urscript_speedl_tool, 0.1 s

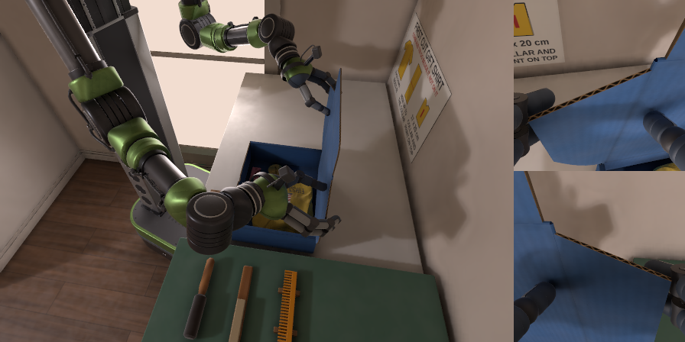R 124 478 319, 94 35 7, 7 0 -100, 67, tips 0 -42 145, 12 41 146, -12 43 146. L 187 478 648, 76 55 -35, -42 0 -91, 67, tips 0 42 145, 12 -41 146, -12 -42 147. Base. Camera 730, -1 76 65, 100 2 0

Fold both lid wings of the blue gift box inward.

speedl(in_tool([-0.009, -0.023, -0.013, -0.30, -0.02, 0.11]), a=5) # right
rq_move(119) # right
set_thumb([0.000, -0.012, 0.000]) # right
set_index([0.000, 0.000, 0.000]) # right
set_middle([0.000, 0.000, 0.000]) # right
speedl(in_tool([-0.011, 0.011, -0.009, 0.25, -0.01, -0.15]), a=5) # left
rq_move(118) # left
set_thumb([0.000, 0.009, 0.000]) # left
set_index([0.000, 0.000, 0.000]) # left
set_middle([0.000, 0.000, 0.000]) # left
set_base([0.000, 0.000, 0.00])
